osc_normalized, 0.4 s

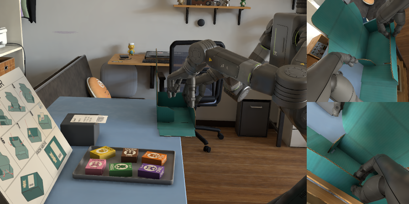R 403 -6 915, 21 1 -98, 98 5 21, 2, tips 15 35 124, 23 52 126, 7 52 125, -10 42 56, -22 42 51. L 450 187 984, 4 -6 -100, -57 82 -7, 96, tips 15 12 123, 23 -107 124, 6 -107 125, -10 -40 66, -21 -39 60. Base. Camera 517 1486 1341, 2 -96 -27, -100 -3 3

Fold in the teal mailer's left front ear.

[0.000, 0.000, 0.000, 0.000, 0.000, 0.000, 0.36, -0.002, -0.102, 0.000, 0.004, 0.117, 0.000, -0.004, 0.106, 0.001, 0.001, -0.004, 0.026, 0.003, -0.016, 0.013, 0.000, 0.000, 0.000, 0.000, 0.000, 0.000, -1.00, 0.000, 0.000, 0.000, 0.000, 0.000, 0.000, 0.000, 0.000, 0.000, 0.000, 0.000, 0.000, 0.000, 0.000, 0.000, 0.000, 0.000, 0.000]
